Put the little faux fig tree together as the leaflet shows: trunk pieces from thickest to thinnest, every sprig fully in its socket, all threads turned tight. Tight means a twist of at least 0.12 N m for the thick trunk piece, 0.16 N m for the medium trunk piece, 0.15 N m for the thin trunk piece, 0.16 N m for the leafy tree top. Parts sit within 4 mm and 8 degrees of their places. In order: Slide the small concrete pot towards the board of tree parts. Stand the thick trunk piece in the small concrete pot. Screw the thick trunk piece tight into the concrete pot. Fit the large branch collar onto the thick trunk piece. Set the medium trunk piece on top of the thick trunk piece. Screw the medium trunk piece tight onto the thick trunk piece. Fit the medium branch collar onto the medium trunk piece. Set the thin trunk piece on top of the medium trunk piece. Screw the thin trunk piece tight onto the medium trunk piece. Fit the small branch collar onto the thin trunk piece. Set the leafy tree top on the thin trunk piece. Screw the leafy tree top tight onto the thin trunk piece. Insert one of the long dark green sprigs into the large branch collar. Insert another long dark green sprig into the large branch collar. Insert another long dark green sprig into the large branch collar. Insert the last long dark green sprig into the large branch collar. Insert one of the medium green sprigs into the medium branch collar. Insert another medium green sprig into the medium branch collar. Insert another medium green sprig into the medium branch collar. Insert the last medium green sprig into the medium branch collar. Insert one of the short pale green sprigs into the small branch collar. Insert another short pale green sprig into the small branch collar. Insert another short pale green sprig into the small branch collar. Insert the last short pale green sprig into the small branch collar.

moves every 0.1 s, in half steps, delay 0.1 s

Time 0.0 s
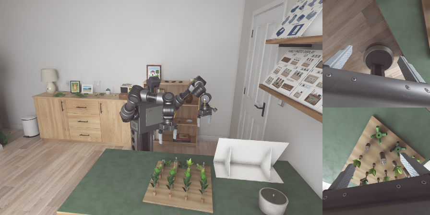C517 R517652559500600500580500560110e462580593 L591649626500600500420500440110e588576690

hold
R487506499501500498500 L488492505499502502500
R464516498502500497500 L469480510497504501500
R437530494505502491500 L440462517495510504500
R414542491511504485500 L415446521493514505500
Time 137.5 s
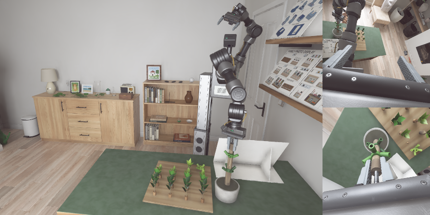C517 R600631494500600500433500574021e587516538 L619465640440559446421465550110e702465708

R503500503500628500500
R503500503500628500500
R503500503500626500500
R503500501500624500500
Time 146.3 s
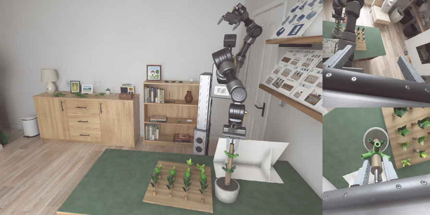C517 R600632494500600500402500520031e589515537 L619465640440559446421465550110e701465708

R498500501500376500500
R499498503500374500500
R501500502500372500500
R500498500500374500500
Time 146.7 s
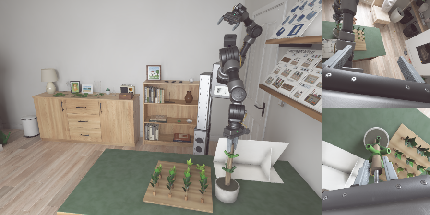C517 R600632494500600500423500437031e597512536 L619465640440559446421465550110e701465708

R500500500500376500500
R500498500500376500500
R500500500500376500500
R500500500500374500500
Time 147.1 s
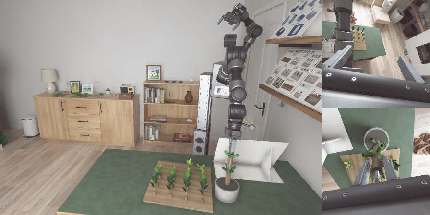C517 R600632494499600500501500400031e605511535 L619465640440559446421465550110e701465708

R500500500499390498468
R500500500499472498500
R500498500500566500500
R500498500500616500500
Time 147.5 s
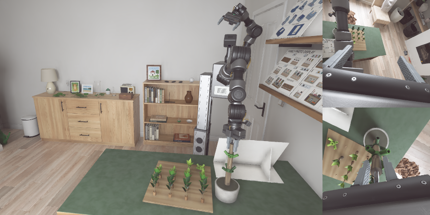C517 R600632494500600500544500410023e610511534 L620465640440559446421465550110e701465708

R498500501500626500500e466500506
R501500502500628500500
R501500502500624500500
R501500502500626500500
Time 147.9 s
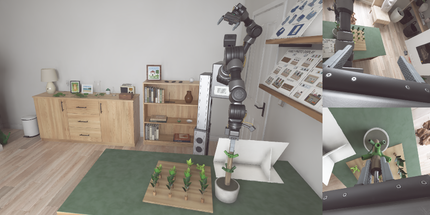C517 R600632494500600500458500409020e603511535 L619465640440559446421465550110e701465708

R499500503499626498500
R499500503499626498500
R501500502500626500500
R501500504500626500500
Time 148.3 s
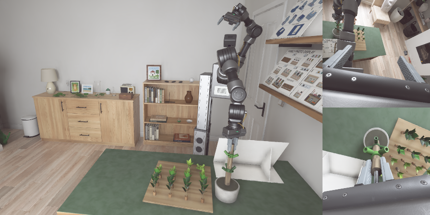C517 R600632494500600500403500476020e594513537 L619465640440559446421465550110e701465708

R501500504500626500500
R501500504500626500500
R501500504500626500500
R501500504500628500500e476514505
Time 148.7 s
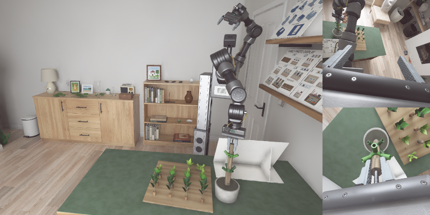C517 R600632494500600500421500561020e587516538 L619465640440559446421465550110e701465708

R503500503500626500500
R503500503500626500500
R503500501500626500500
R503500501500626500500
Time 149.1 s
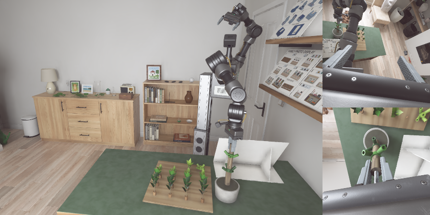C517 R600632494500600500498500600020e582520539 L619465640440559446421465550110e701465708

R503500501500626500500
R503500501500626500500
R503500501500626500500
R503500501500624500500
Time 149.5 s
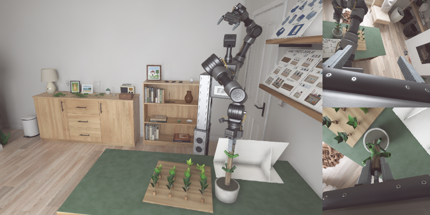C517 R600632494500600500577500563020e577524539 L619465640440559446421465550110e701465708

R502500499500624500500
R502500499500626500500
R502500499500618500500
R502500499500576500500
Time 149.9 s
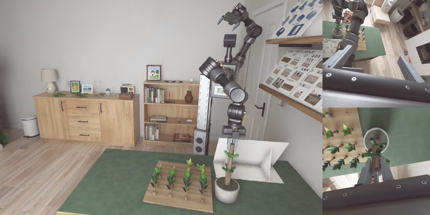C517 R600632494500600500598500480020e574529540 L619465640440559446421465550110e701465708

hold
hold
R500500500500500500500
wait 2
R500500500500454500511
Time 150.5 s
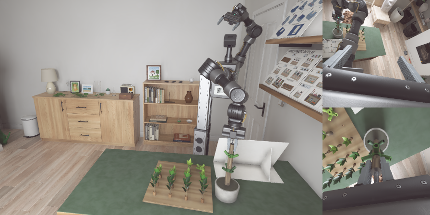C517 R600632494500600500591500458021e573530540 L619465641440559446421465550110e701465708

R500500500500408500500
R500500500500386500500
R502498499500382500500
R501498502500382500500
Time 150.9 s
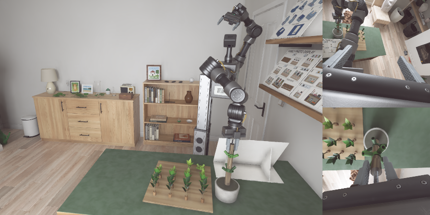C517 R600632494500600500598500518032e574528540 L619465640440559446421465550110e701465708

R501498502500384500500
R500498500500384500500
R500500500500382500500
R500500500500382500500
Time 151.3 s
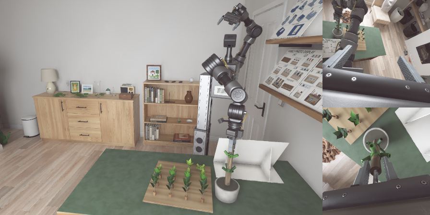C517 R600632494500600500553500585032e577524539 L619465641440559446421465550110e701465708

R500500500500382500500e525474497
R500498500500382500500
R501500502500384500500
R501500502500384500500
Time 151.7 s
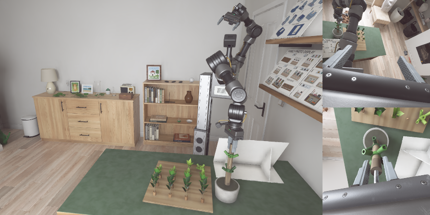C517 R600632494500600501472499596032e582520538 L619465640440559446421465550110e701465708

R498498501498386501500
R500498500499384498500
R500500500500384500500
R500500500500382500500
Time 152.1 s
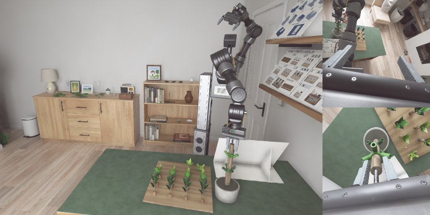C517 R600632494500600500410500544032e587516538 L619465640440559446421465550110e701465708

R501498502500384500500
R501498502500384500500
R500498500500384500500
R500500500500384500500e538488494
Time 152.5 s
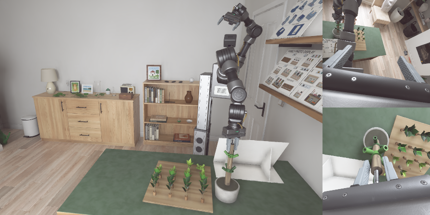C517 R600632494499600500407499464032e593513537 L619465640440559446421465550110e701465708

R500500500500384500500
R501500502500384500500
R501500502502384499500
R500498500500382500500
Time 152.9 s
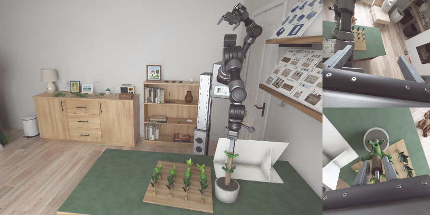C517 R600632494499600500463500407032e601511535 L619465640440559446421465550110e701465708

R500498500499398498468
R500500500499476498500
R500500500500560500500
R498500501500606500500
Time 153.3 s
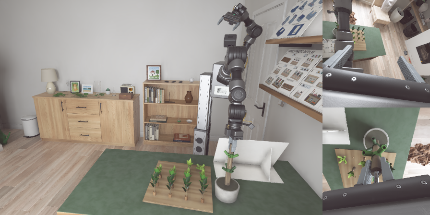C517 R600632494500600500504500400021e606511535 L619465640440559446421465550110e701465708

R499500503500618500500
R499500503500618500500e468506506
R499500503500618500500
R501500502500616500500
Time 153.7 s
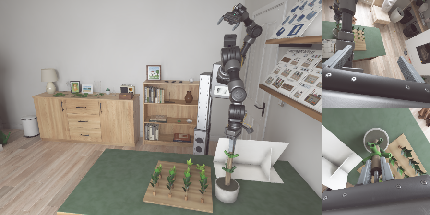C517 R600632494500600500430500429021e599512536 L619465640440559446421465550110e701465708

R501500504500616500500
R501500504500618500500
R501500504500618500500
R501498504500616500500
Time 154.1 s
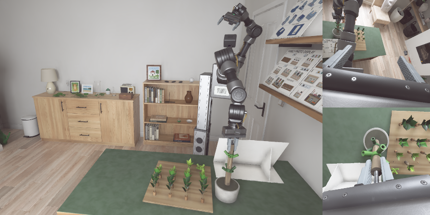C517 R600632494500600500400500505021e592514537 L619465640440559446421465550110e701466708

R501498504500616500500
R501498504500616500500
R501498504500618500500
R503498503500616500500e480514503
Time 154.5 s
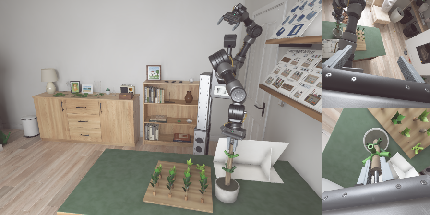C517 R600632494500600500436500577021e585517538 L619465640440559446421465550110e701466708

R503498503500616500500
R503498503500616500500
R503498501500618500500
R503498501500616500500
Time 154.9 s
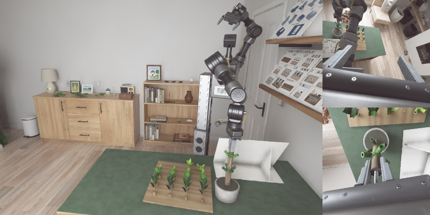C517 R600632494500600500513500599021e581521539 L619465640440559446421465550110e701465708

R503498501500616500500
R503498501500618500500
R503498501500618500500
R502498499500616500500
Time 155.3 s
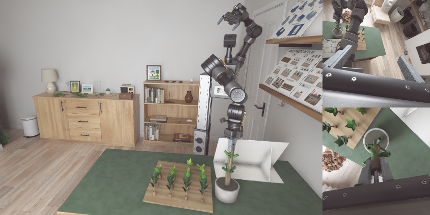C517 R600632494500600500582500557021e577525539 L619465640440559446421465550110e701465708

R502498499500616500500
R502498499500616500500
R502498499500608500500
R502498499500572500500
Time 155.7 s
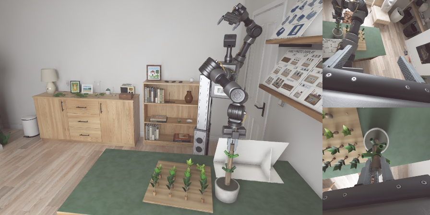C517 R600632494500600500598500480021e574529540 L619465640440559446421465550110e701465708

hold
R501498502500506500500
hold
hold
hold
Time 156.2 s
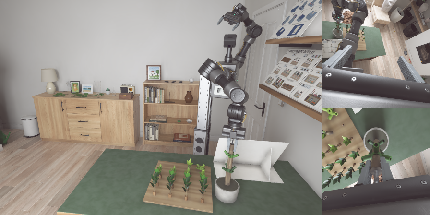C517 R600632494500600500591500459021e573530540 L619465640440559446421465550110e701465708

R501498502500502500521
hold
hold
hold
R501498502
